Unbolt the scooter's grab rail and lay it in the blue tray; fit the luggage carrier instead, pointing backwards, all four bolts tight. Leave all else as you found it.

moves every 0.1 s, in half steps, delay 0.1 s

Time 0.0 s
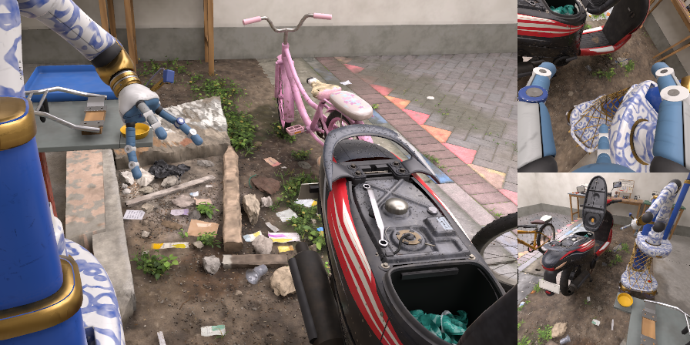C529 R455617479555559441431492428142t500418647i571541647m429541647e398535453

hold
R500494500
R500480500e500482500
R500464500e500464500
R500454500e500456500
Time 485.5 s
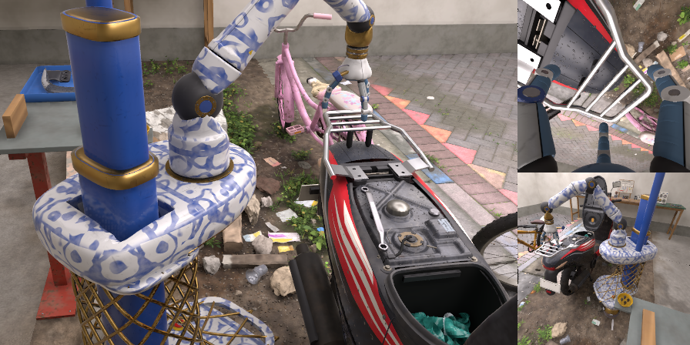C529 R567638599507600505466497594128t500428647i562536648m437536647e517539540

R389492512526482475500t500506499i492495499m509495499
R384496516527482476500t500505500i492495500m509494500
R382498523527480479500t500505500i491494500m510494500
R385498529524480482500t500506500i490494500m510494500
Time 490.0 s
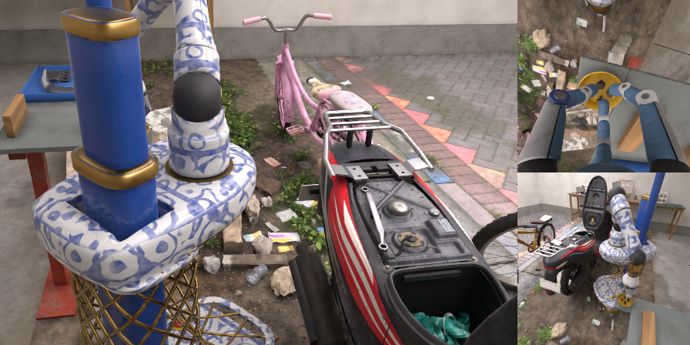C529 R408662617500600500400500509020t500482647i516509647m485509646e457548578

R503514503e504512510
R502520506
R502524506
R501524502
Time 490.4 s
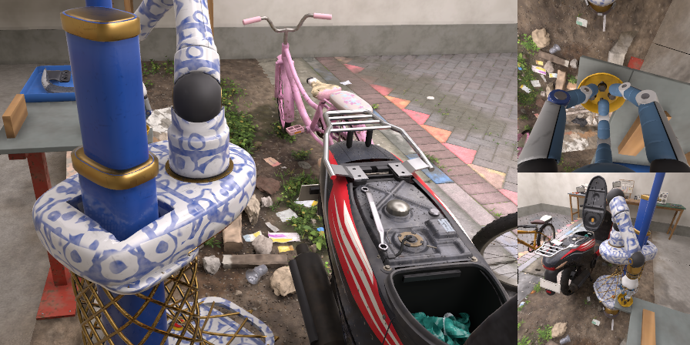C529 R408666618500600500400500509020t500482647i516509647m485509646e457551580

R501518502
R501512502
R500508500
hold
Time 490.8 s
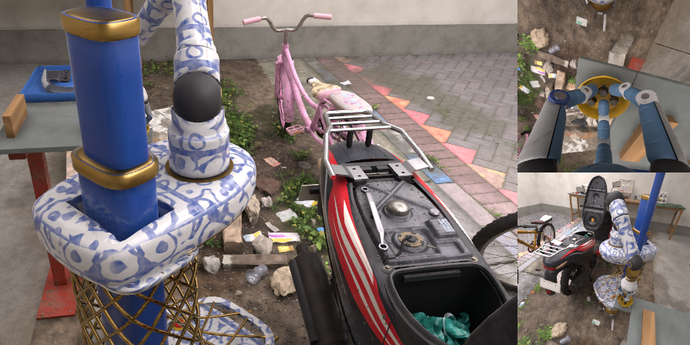C529 R408669618500600500400500509020t500482647i516509647m485509646e456553582

hold
R500500500
hold
hold
R502500499
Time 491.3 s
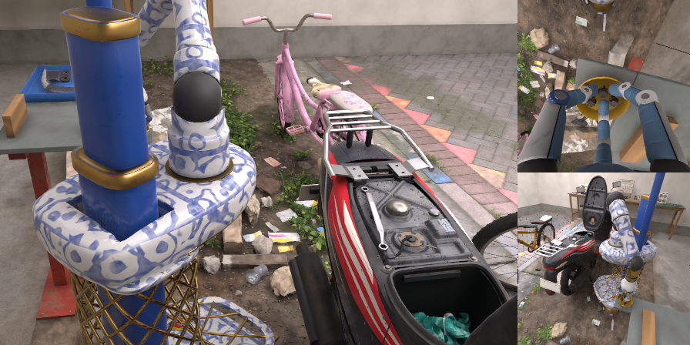C529 R408670618500600500400500509020t500482647i516509647m485509646e456553582

Rt500504500i497499500m502499500
Rt500506500i495498500m504498500
Ri495497500
Rt500504500i496497500m504498500
Rt500503499i497498499m502499499
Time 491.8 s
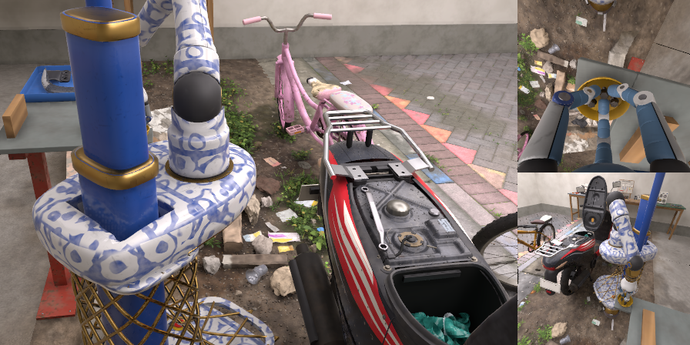C529 R408669618500600500400500509012t500487647i512507647m487508647e456553582

Rt500506497i493496496m506496497
Ri493496495m506496496
Rt500507497i492495496m507496497
Rm507496497
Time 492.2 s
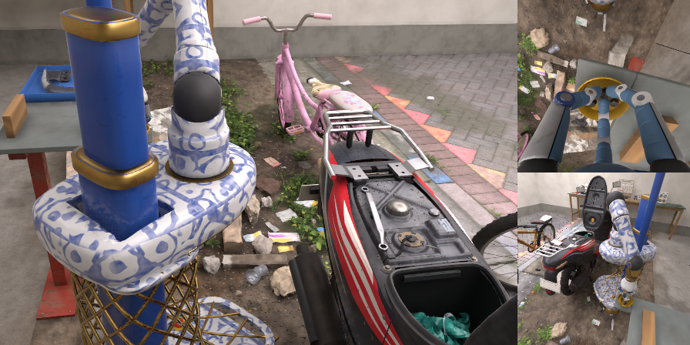C529 R408669618500600500400500509009t500489646i511506646m489507646e456553582

Ri493496497
hold
Rt500504498i495497497m505497497
Rt500501499i498499499m502499499
Rt500499500i501500500m499500500
Rt500499500i501501500m499501500
Rt500498500i502501500m498501500
Rt500497500i502501500m498501500
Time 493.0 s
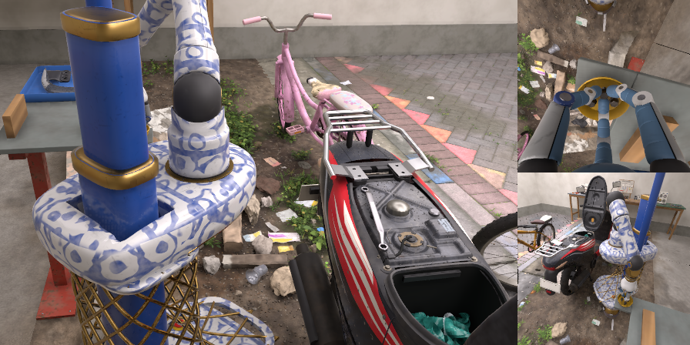C529 R408669618500600500400500509012t500487647i512507647m487507646e456553582

Rt500496500i503502500m497502500
Rt500498500
Rt500498500m499501500
hold
Rm501499500
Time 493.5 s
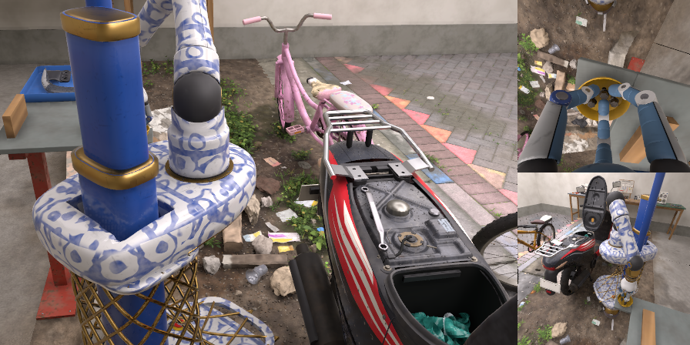C529 R408670618500600500400500509019t500483647i515509647m485509646e456553582

R498502501
R497504503t500503500i498498500m502499500
Rt500505500i496497500m504498500
Rt500505500i496497500m504498500
Rt500501500i499499500m502499500
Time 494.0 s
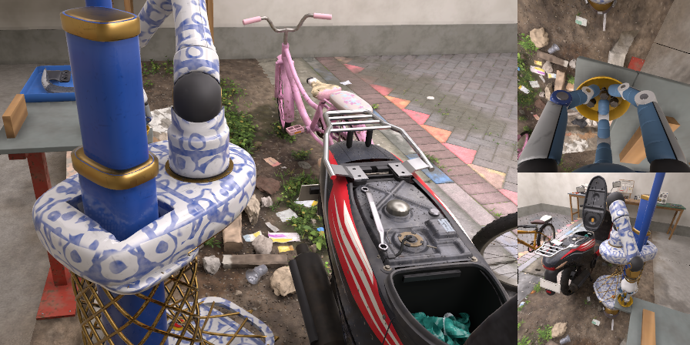C529 R408670619500600500400500509014t500486647i513508647m487508647e456554582

Rt500504497i494496496m505497497
Rt500508495i489493493m510494494
Rt500510495i488493493m511494493
Rt500504498i494497497m505497497
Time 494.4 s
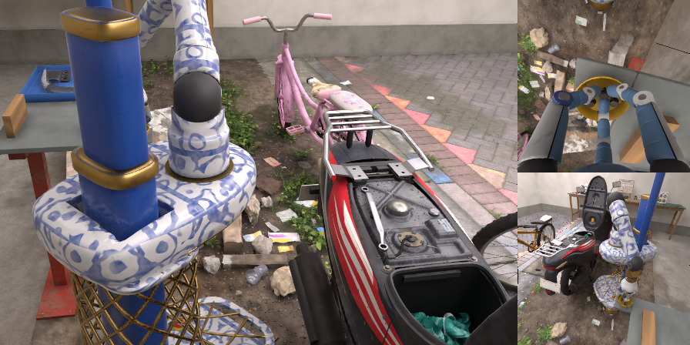C529 R408670619500600500400500509009t500488645i511506645m489506645e456554582

Ri496498498
hold
hold
R502490499500502500500
R504474499500504500500
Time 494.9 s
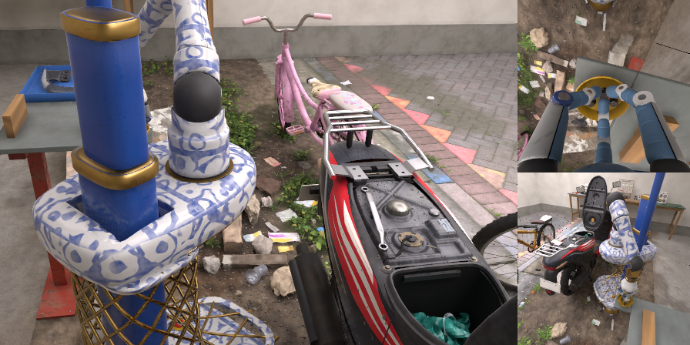C529 R408669618500600500400500510009t500488645i511506645m489506645e456553582

R510452496505506503500i495497498m505497498
R517432496512506505500t500505498i494496497m506497497
R528412492519506507500i493496496m507496496
R536400490525506510500t500506498
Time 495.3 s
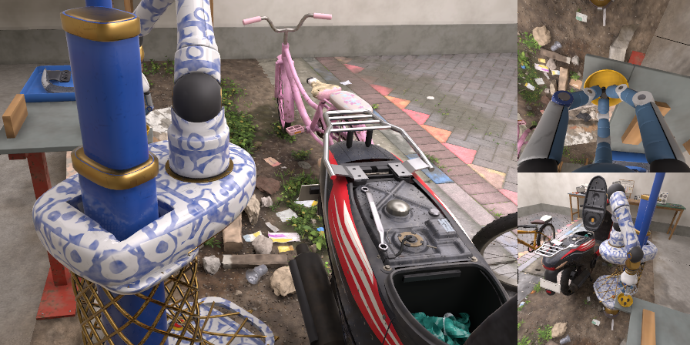C529 R411655618496600509401495514009t500488646i511506646m489506645e461541571

R552408492526506509500t500506497i492496496m508496496
R565424499525508507500t500507496i491495495m509495495
R580446510525508505500t500508496i490494494m510494494
R594462514525508502500t500506497i491494495m509495495
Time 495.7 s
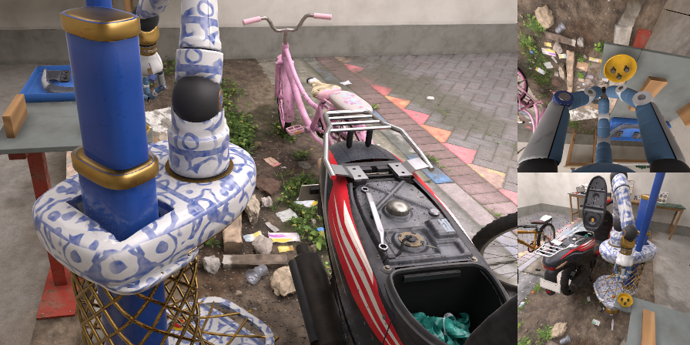C529 R425638618492595529403486518008t500489645i510506645m489506645e468527550

R605478517526508499500t500505498i493496496m507496496
R612488519523510496500
R616492518520510493500
R618494514518510490500t500506497i492495496m508495496
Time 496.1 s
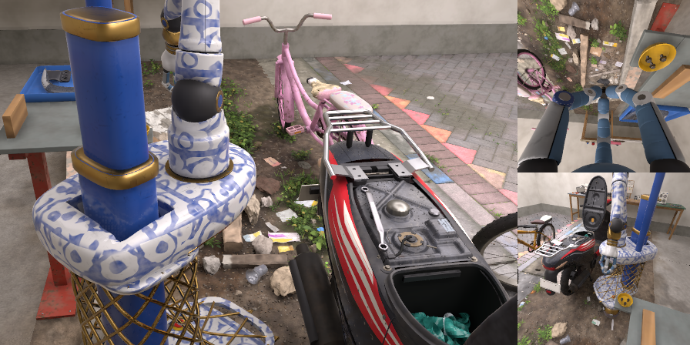C529 R449635622496589546404484521008t500488646i510506645m489506645e471522539

R618494508511510488500t500507496i491494495m509495495
R617494504502510487500t500509496i490493494m511494494
R621494499498512489500t500507497i492495495m509495495
R618494493499512490500t500508496i490494494m510494494
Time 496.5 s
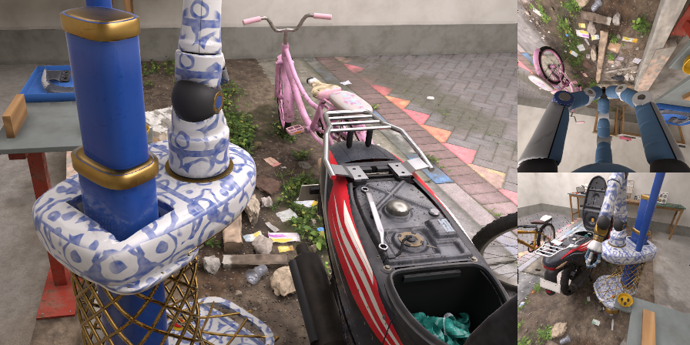C529 R475634623506587549404491528008t500489646i511506645m490506645e475522536

R616496484498512489500t500507496i491495495m508495495
R615496477498512489500t500508496i490494494m510494494
R614496470496510490500t500506497i492495495m508495495
R613498463496510490500t500508496i490494494m510494494
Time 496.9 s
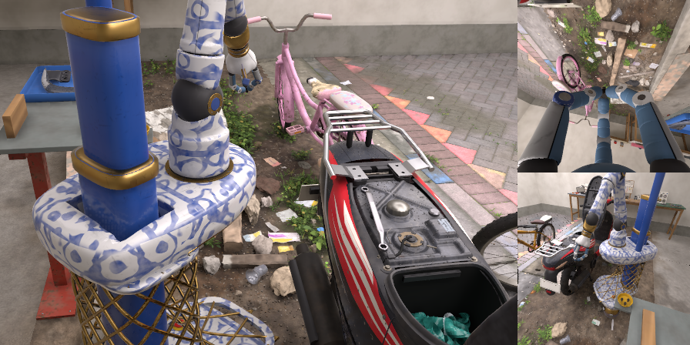C529 R500633618517587547407499535008t500489645i510506645m490506645e479522533

R611500457496512490500t500507497i492495495m509495495
R607500452495512491500t500508496i490494494m510495494
R604500447495512491500m510494494
R601502439495512491500
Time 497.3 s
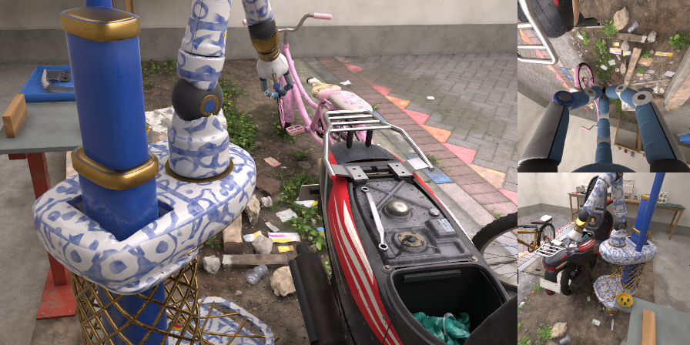C529 R524634608526587543410506543008t500489646i510506645m490506645e484522530

R596504433494510490500
R594504429492510491500
R592504426489512496500
R590504424484512503500
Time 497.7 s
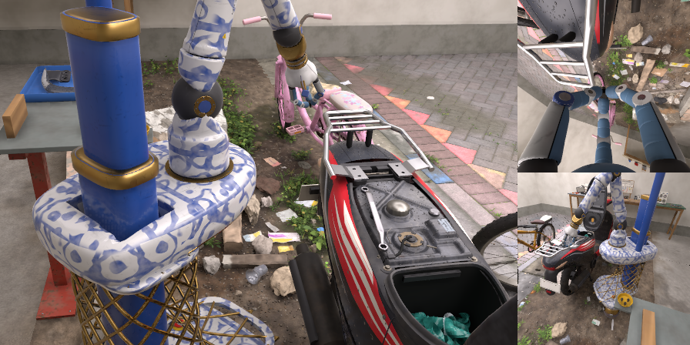C529 R547635591533588533414513550008t500489646i510506645m490506645e490522526

R590504424481510509500
R593506427479510510500t500507496i491494495m509495495
R597504437481508514500t500508496i490493494m510494494
R599504446480508517500
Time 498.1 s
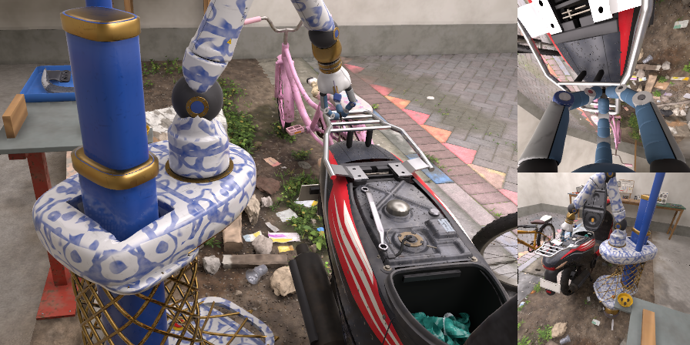C529 R565637577527594520416513553008t500489645i510506645m490506645e503526521

R602508456482508519500
R600512466483508520500
R593522473484508524500
R580534479487506525500
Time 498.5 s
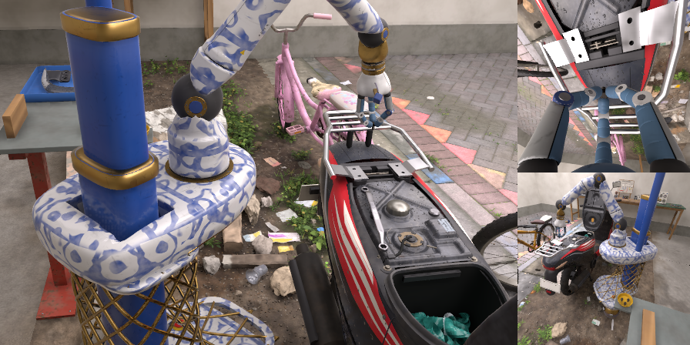C529 R588641568509600505418504557008t500489645i510506645m490506645e522539521

R563546485490506519500
R552554487491506514500
R541552489494506505500
R530544492498506501500t500507497i492495496m508496496
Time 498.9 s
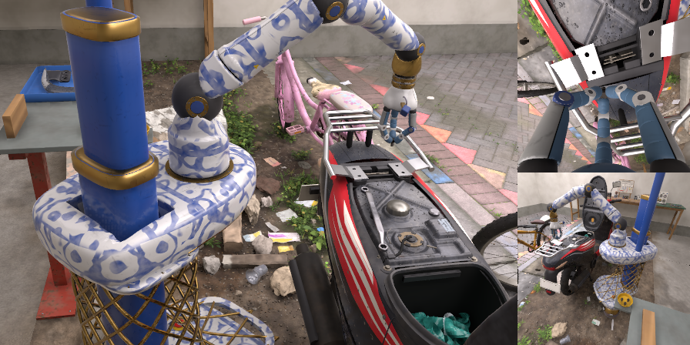C529 R598650565499600500420500560008t500489645i510506645m490506645e536554525

R520530496t500506497i493496496m507496496
R513520497t500505498i494496497m506497497
R507510499t500505497
R503500500500500497500
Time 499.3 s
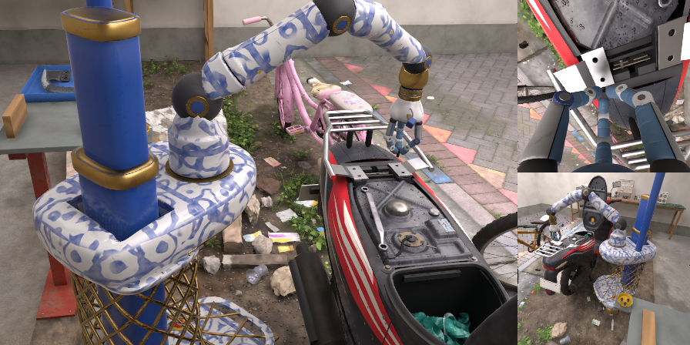C529 R601655564499600500421499561008t500488646i511506646m490506645e539558525

R500498500
hold
hold
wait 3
R499506498
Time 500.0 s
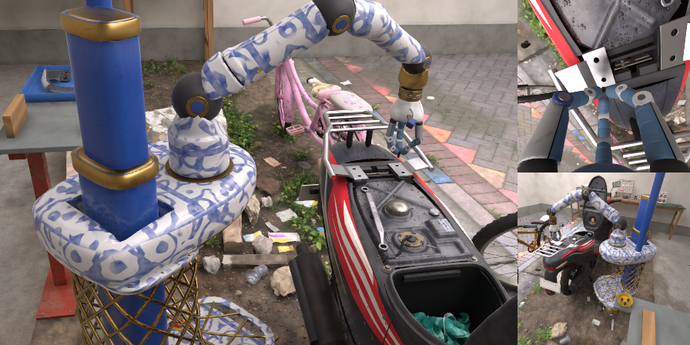C529 R601655564500600500421500561008t500488645i511506646m490506645e539558525

R497514497
R498520494
R498518494
R497510497
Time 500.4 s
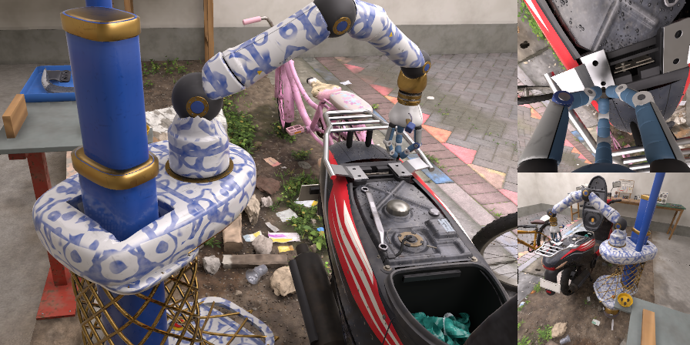C529 R600659563500600500421500561008t500488645i511506646m490506645e540559525

hold
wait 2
R503502500
R503506500
R500508500
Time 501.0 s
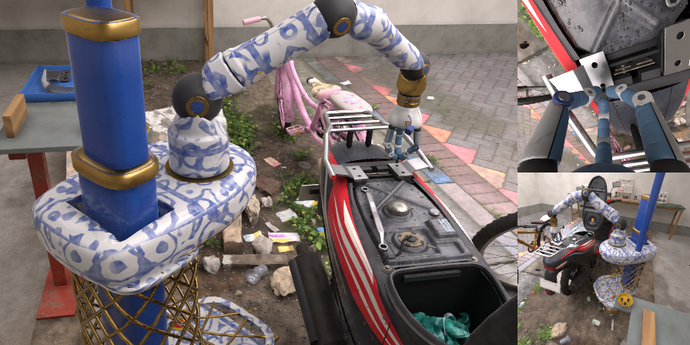C529 R601660563500600500421500561008t500488645i511506646m490506645e540560525

R500506500
R500506500
R500506500
R499506498
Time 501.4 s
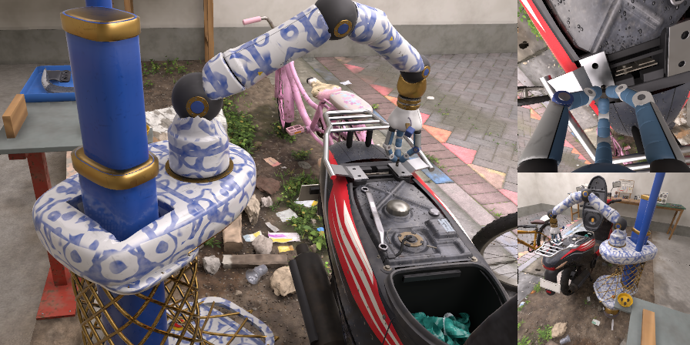C529 R601661563500600500421500561008t500488645i511506646m490506645e540560525

R499508498i493495496m507496496
R500510500t500507497i491494495m508495495
R500498500t500508496i490494494m509494495
Rt500507497i493495496m504497498
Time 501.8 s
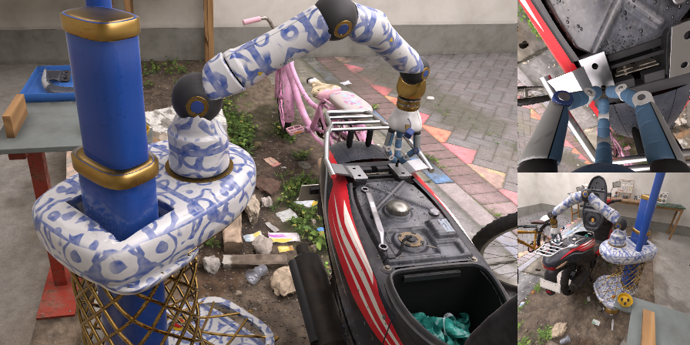C529 R601662563500600500421500561007t500488645i510506645m491505644e540560525

Rt500506497
Rt500507497i492495496m506497498
Rt500508496i491494495m507496497
hold
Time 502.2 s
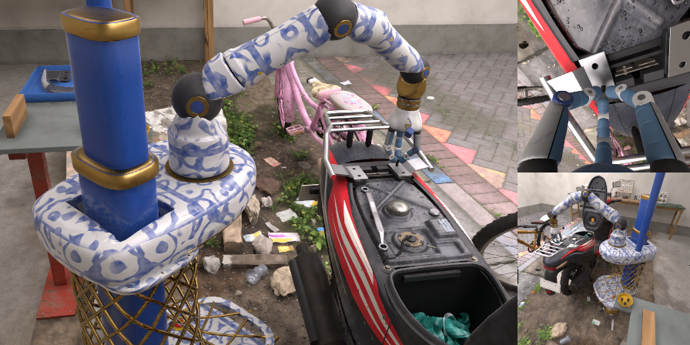C529 R601661563500600500421500561008t500488646i510506645m490505645e540560525

Rt500506497i494495496m505497497
hold
R500502500
hold
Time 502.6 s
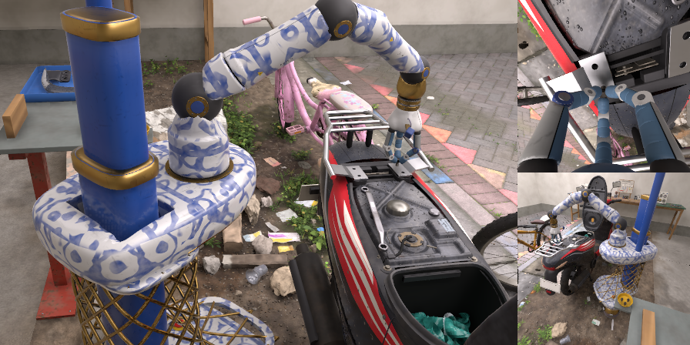C529 R601662563500600500421500561008t500488646i511505645m490506645e540560525

R500502500
R500502500
R500504500
hold
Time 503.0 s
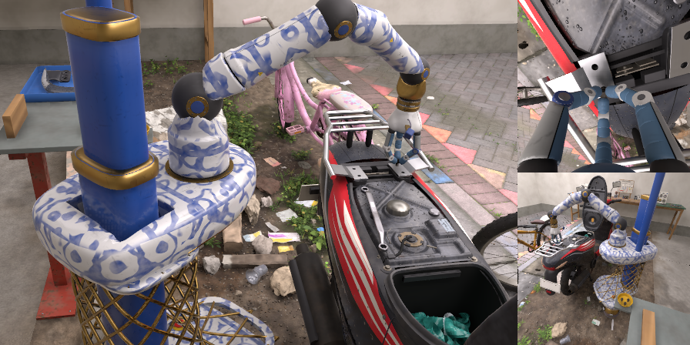C529 R601662563500600500421500561008t500488646i511505645m490506645e541561525

R499502498
R500502500
R500502500
R500502500
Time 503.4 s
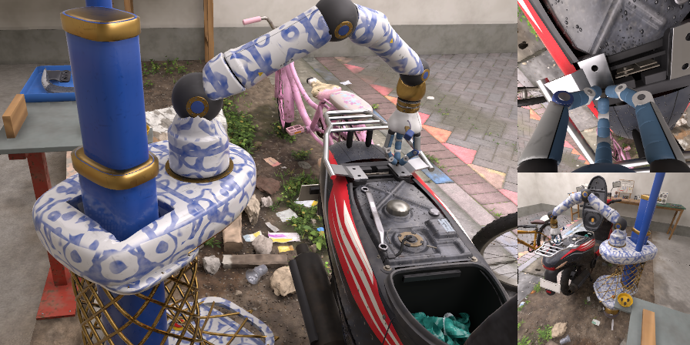C529 R601663563500600500421500561008t500488646i511505645m490505645e541561525

R498504501
Rt500507497i493496496m506496497
Rt500508496i491495495m507495496
R500504500t500510495m508495495
Ri490495494
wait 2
R498502501
hold
R500500500
R498498501
R497500503t500508496i492495496m506496497
Rt500507497i494496497m505496498
R498502501t500508496i492496496m506496497
R500504500t500510495i491495495m508495496
Ri490495495m508495495
R498504501
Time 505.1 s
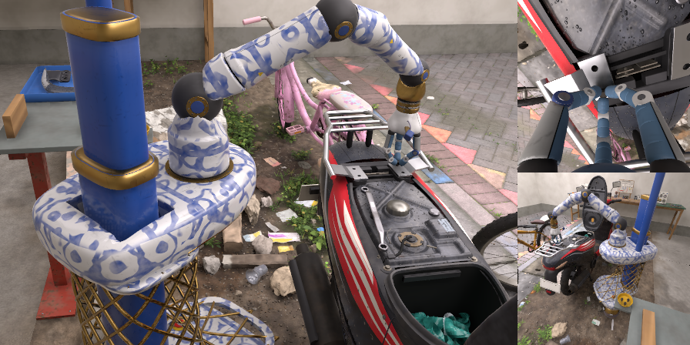C529 R601663563500600500421500561008t500488646i510505645m490505645e541561525

R500502503
R501500502
R500502500
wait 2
R500504500
hold
R500502500
R502500499
R500500497
R499498498t500508496i493495496m506495497
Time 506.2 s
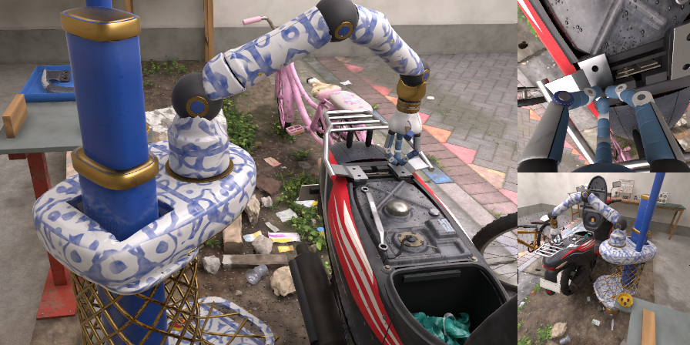C529 R601663563500600500421500561008t500488645i510506645m490505645e541561525

R497498497t500507497i495496497m504496498
hold
R500500500t500508496i494495497m506496497
R500502500t500509495i493494496m508495495
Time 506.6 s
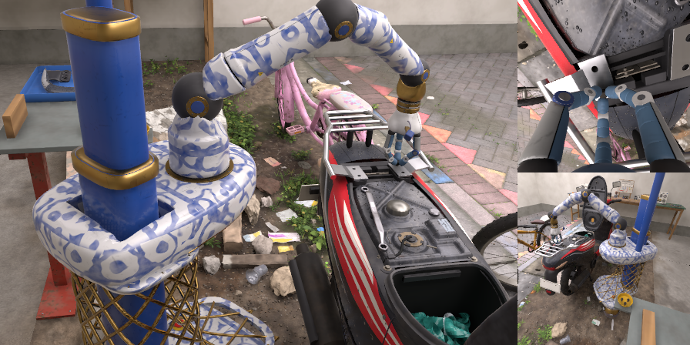C529 R601663563500600500421500561008t500488646i510506645m489505645e541561525

R500504500t500510495i491493495m509494495
Rt500507496i495496497m505497497
R500506500t500508496i494495496m506496497
R499504498i493494496m508495496
R497502500t500510495i491494495m509494495
R496500501
R498502501i492494495m509495495
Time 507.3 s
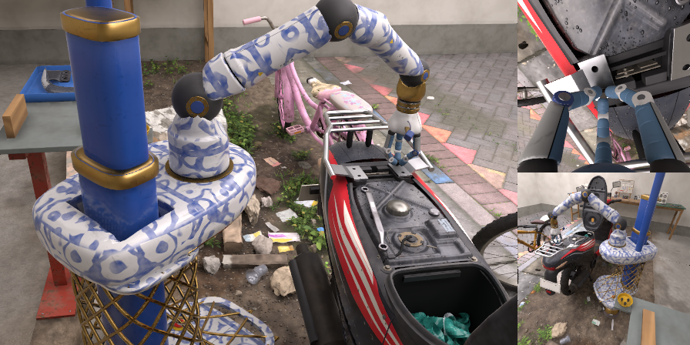C529 R601663563500600500421500561008t500488646i510505645m489505645e541561525

R500502500
R500504500
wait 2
R498502501
R498500504
R497500505
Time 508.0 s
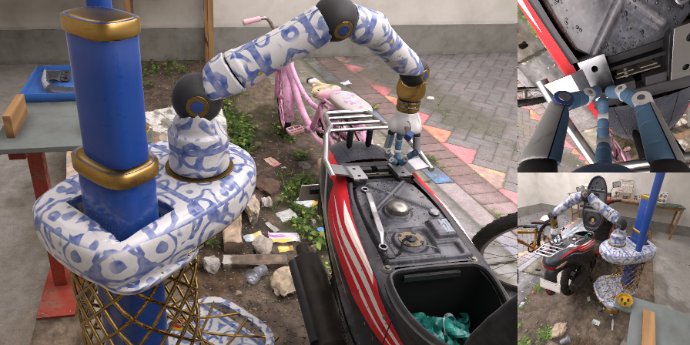C529 R601663563500600500421500561008t500488646i510505645m489505645e541561525

R497498505
R500496506
R503498503
R501500502
R500502503
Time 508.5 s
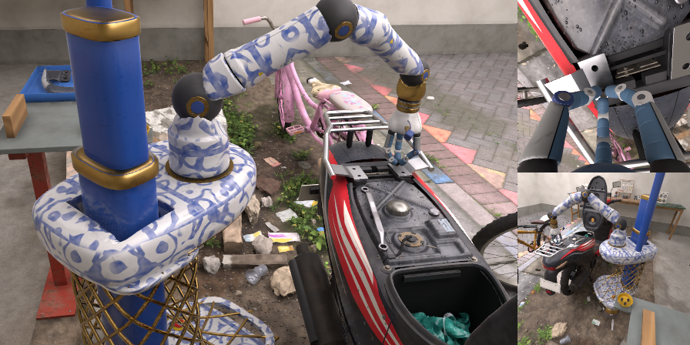C529 R601663563500600500421500561008t500488646i511505645m490505645e541561526

R500504503
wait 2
R500502506
R501500504
R501500502
R501502502t500511494m507496496
R501502502
R500504500
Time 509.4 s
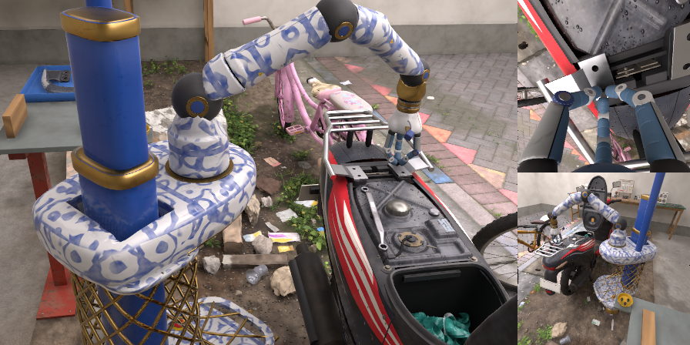C529 R601663563500600500421500561007t500489645i510505645m490505645e541561526

hold
R503502503
R501500502
R500502500
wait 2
R500504500
R503504500
R502502499
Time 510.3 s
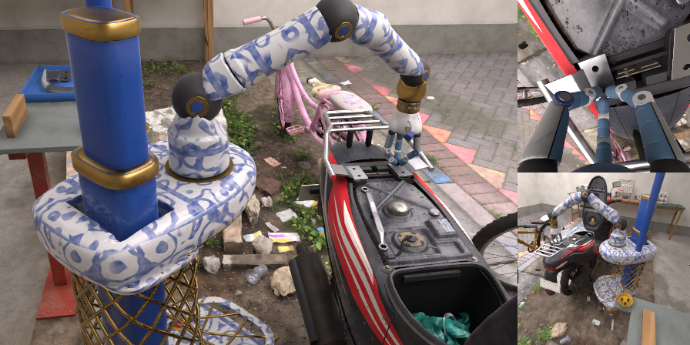C529 R601663563500600500421500561007t500489645i510506645m490506645e541561525

R502500499
R501502502m508494496
hold
R500504500
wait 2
R502502499
R500500497
hold
R499498496
R497498497
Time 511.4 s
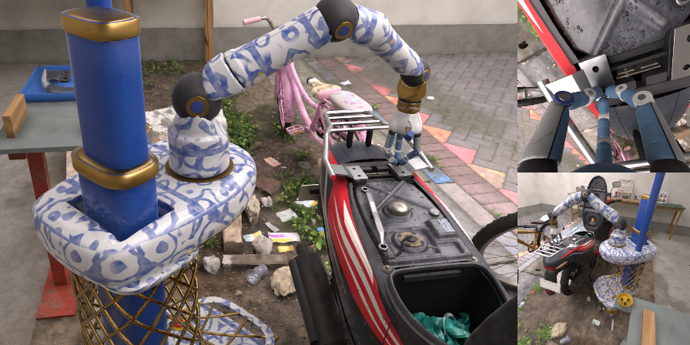C529 R601663563500600500421500561008t500489645i510506645m489506645e541561525

R499498498
R500500500
R500502500i492495496m509494495
R500504500
R499504498t500509495i493496496m507494495
Rt500510495i491495496m509494495
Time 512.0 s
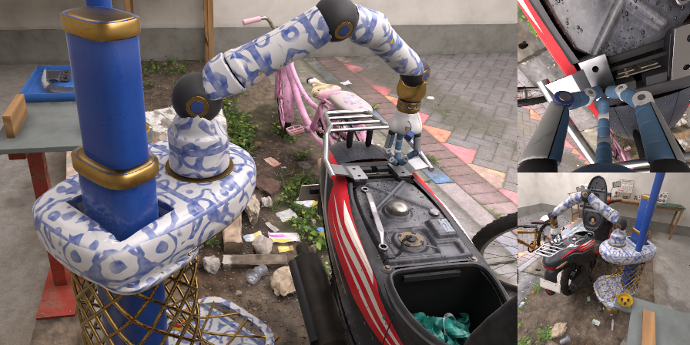C529 R601663563500600500421500561007t500489645i510506645m490506645e541561525

R497502497
R496500498
R497500500i492495496
R498502501
